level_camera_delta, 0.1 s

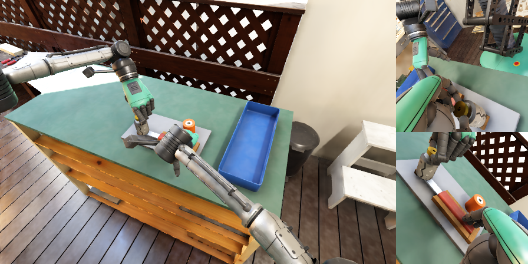R -59 493 352, -1 100 1, 8 -1 100, 96, tips 15 -12 123, 21 106 124, 4 106 125, -13 107 122, -28 104 102. L -203 458 480, -1 100 0, -55 0 83, 12, tips 17 -27 106, 18 -64 107, 7 -44 70, -10 -40 63, -21 -39 56. Base. Camera 541, -1 74 68, 100 1 0

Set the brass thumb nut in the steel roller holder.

R500503499498500500500t500500500m500497501 L499500501501443500488t500495499i501507498m500500497r500500498l500499499 B500500500
